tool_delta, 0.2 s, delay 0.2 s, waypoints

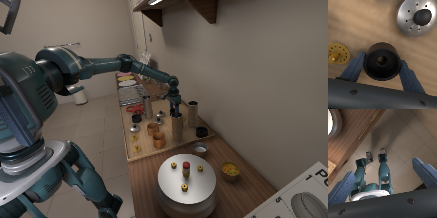R -221 120 109, 0 100 0, -31 0 -95, 110. L 31 513 891, -1 100 0, -41 -1 91, 63. Base. Camera 1364, -4 48 88, 100 8 0

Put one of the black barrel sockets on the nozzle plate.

R500500499500500500500 L518486470500500500490 B500500500
